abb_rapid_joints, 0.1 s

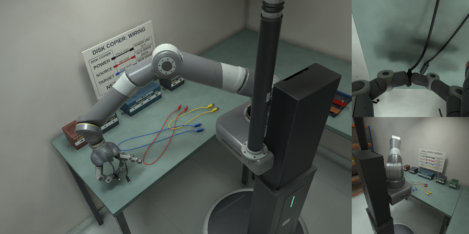R joints -54 60 15 71 -26 71 125, 315 579 54, -20 -9 -98, 21 -98 5, 5, tips 0 -17 158, 30 112 167, 0 11 160, -30 114 166. Torso joints 841. Base. Camera -544 704 1082, 66 -35 -67, -53 -84 -9
MoveAbsJ [-54.3,59.6,14.7,70.8,-25.6,71.3,124.8], vmax, fine, tool0;
g_MoveTo 4.7;
Set_thumb [0.0,-16.8,158.1];
Set_index [30.3,112.4,167.1];
Set_middle [0.0,11.1,160.1];
Set_ring [-30.3,113.9,165.9];
Set_torso [840.7];
Set_base [0.0,0.0,0.0];

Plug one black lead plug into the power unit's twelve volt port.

MoveAbsJ [-53.1,57.2,15.7,74.4,-30.5,70.4,111.7], vmax, fine, tool0;
g_MoveTo 0.0;
Set_thumb [0.0,-9.8,154.1];
Set_index [30.3,116.7,163.9];
Set_middle [0.0,1.2,155.0];
Set_ring [-30.3,112.9,166.0];
